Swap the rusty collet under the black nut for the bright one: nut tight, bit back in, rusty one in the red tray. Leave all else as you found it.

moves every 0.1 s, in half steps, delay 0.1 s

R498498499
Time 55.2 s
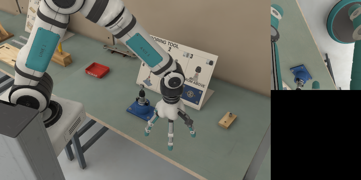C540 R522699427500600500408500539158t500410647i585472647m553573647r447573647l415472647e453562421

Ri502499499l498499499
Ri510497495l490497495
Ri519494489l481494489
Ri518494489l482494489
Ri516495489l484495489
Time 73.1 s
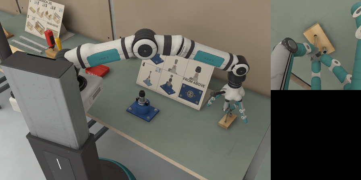C540 R600737487500600500564500577019t500482645i589471645m509514645r489515645l405469643e502645491

R497506497
R498508499
R498506499
R498502499
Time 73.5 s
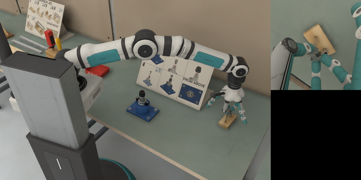C540 R600738486500600500564500577019t500482645i589471645m509514645r489515645l405469643e502646491

R496500499t499511494m498497499r509484489
hold
hold
hold
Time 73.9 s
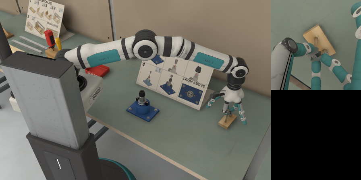C540 R599739486500600500564500577019t500482645i589471645m509514645r490515645l405469643e502646491

R498504499
R498508499
R498510499
R498506499
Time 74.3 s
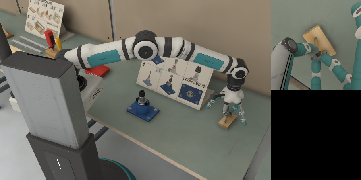C540 R600741486500600500564500577019t500482645i589471645m509514645r490515645l405469643e502647491

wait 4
Rt500506497m498499499r505492495l497499498
Rt500500501m500499500r500499500l499500500
Rt500499500m500501500r499500500
R498498499m501501500r500501500
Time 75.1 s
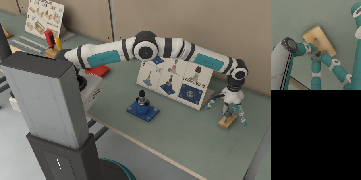C540 R600741486500600500564500577020t500481646i589471645m509514645r490516645l406469644e502647491

Rt500500499r500501500
R498496501t500499500i502499499m501502500r499501500
R496488501t500494500i506498497m504506500r496504500l496499497
R496476499t500489500i512496494m506508501r493508500l490497493
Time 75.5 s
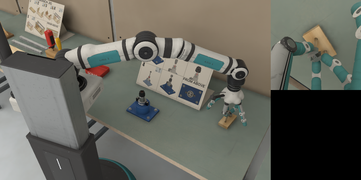C540 R600741486500600500564500577023t500480646i589471645m510515645r489517646l405469643e502647491

R498456499t500492500i517494490m506507501r495506500l487496491
R498438499t500496501m504505501r497504501l488496490
R498430499t500499501i511496491l494498495
R498428499i507498494l496498497
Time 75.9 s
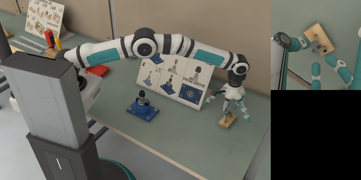C540 R600731486500600500564500577042t500470646i606465635m516523646r483524646l393466635e500641491

R496430499m501501500l496498497
R498428499i503499497l496498496
R498428499l496499496
R496428501
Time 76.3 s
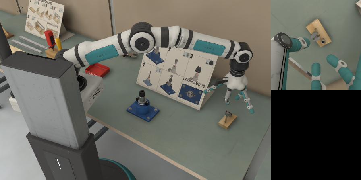C540 R600716486500600500564500577044t500470647i612464630m517524646r483524647l390464632e499636491

R489430501
R485428502
R473426509l498499498
R461424520
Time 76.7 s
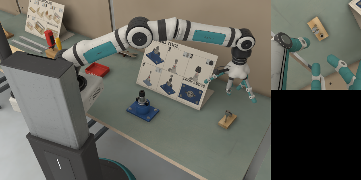C540 R598702487500600500564500577044t500470647i612463629m517524646r483524647l390464632e495628492

R457430540
R458442559l496499496
R454464580500498500500
R446484593
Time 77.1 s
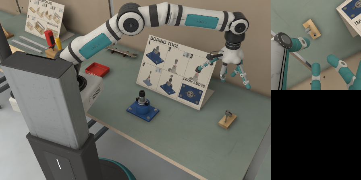C540 R590689495501600500564500577044t500470647i612463629m517524646r483524647l390464632e488617495

R436494598499498502500
R426496599499496502500
R421498600
R419498600502498501500
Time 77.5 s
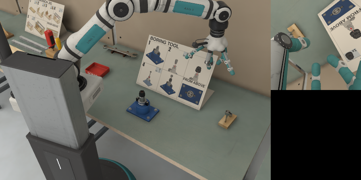C540 R575688518500600499562500579044t500470647i612463629m517524646r483524647l390464632e475603505

R422498598502498501500
R422496598
R419498600
R419498600502498501500
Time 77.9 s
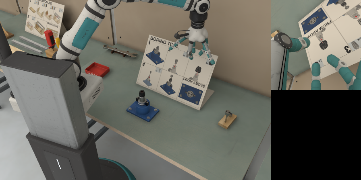C540 R561688537501600500561500579044t500470647i612463629m517524646r483524647l390464632e466597509

R422498598502496501500
R422496598
R422498598499498502500
R422498598
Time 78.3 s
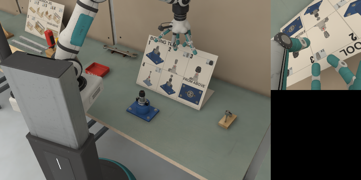C540 R544688558501600500560499580044t500470647i612463629m517524646r483524647l390464632e457593515

R422498598502498501500
R422496598502496501500
R422496598
R422498598
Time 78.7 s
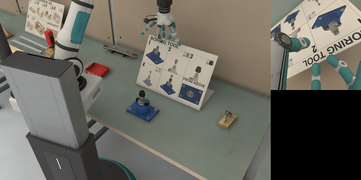C540 R526687582501600500558500581044t500470647i612463629m517524646r483524647l390464632e450592523

R424500599502498501500
R424498597
R422498596502498501500
R422498598
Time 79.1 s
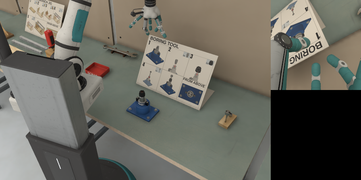C540 R509687604501600500557500582044t500470647i612463629m517524646r483524647l390464632e446594531

R422500598500498500500
R424498599500496500500
R424498597
R424498597501498502500
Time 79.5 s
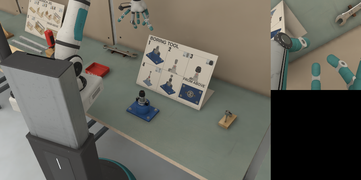C540 R495687623501600499556500583044t500470647i612463629m517524646r483524647l390464632e443597539

R424498597501498502500
R424500597502498501500
R425504595
R428512590502498501500
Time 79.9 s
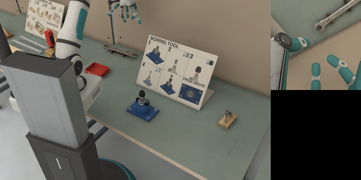C540 R476688647500600499555500584044t500470647i612463629m517524646r483524647l390464632e439608555

R441534575
R457556556502498501500
R474568534
R487570515
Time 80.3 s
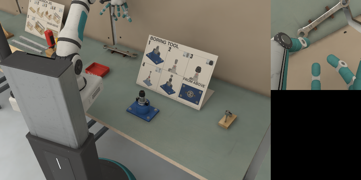C540 R465695661500600499554500584044t500470647i612463629m517524646r483524647l390464632e437617564

R496570505
R501568498
R501568496
R501566496
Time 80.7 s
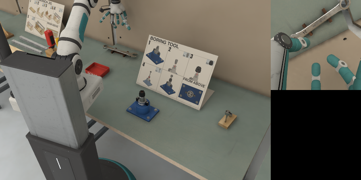C540 R463710663500600500554500584044t500470647i612463629m517524646r483524647l390464632e437623568

R501566496
R501566496
R501566498
R501566498
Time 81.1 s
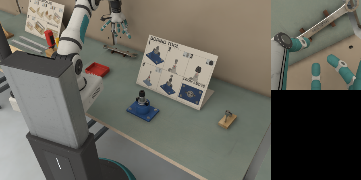C540 R463725663500600500554500584044t500470647i612463629m517524646r483524647l390464632e438628571

R501562496
R501556496
R501544496
R501528498
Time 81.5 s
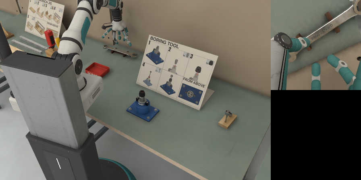C540 R463740663500600500554500584044t500470647i612463629m517524646r483524647l390464632e439635574

R502516499
R501508498
R501504496
hold
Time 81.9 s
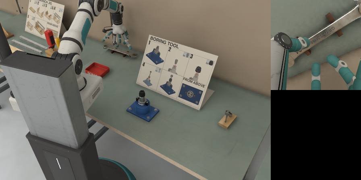C540 R463744664500600500554500584044t500470647i612463629m517524646r483524647l390464632e439637574

hold
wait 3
R503496497
R504496495
hold
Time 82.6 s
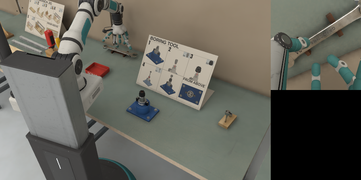C540 R464744663500600500554500584044t500470647i612463629m517524646r483524647l390464632e439637574

hold
hold
R499510498
R499524496500498500500
R499542496
